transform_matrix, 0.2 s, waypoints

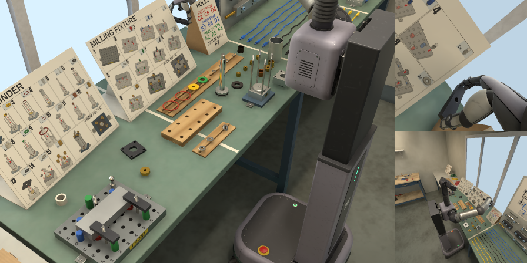R 660 -119 1001, 1 0 -100, 100 9 1, 74, tips 13 -2 104, 20 84 105, 6 84 105, -9 36 47. Base. Camera -346 1196 1819, 44 -62 -65, -82 -57 -1
matrix: -0.093 0.996 0.005 0.660 0.996 0.093 -0.003 -0.119 -0.003 0.005 -1.000 1.001; gripper: 0.074; thumb: 0.013 -0.002 0.104; index: 0.020 0.084 0.105; middle: 0.006 0.084 0.105; ring: -0.009 0.036 0.047
base: 0.000 0.000 0.000

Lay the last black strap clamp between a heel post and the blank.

matrix: -0.098 0.995 0.003 0.637 0.995 0.098 0.000 -0.111 0.000 0.003 -1.000 1.076; gripper: 0.060; thumb: 0.015 0.036 0.100; index: 0.019 0.063 0.106; middle: 0.005 0.066 0.104
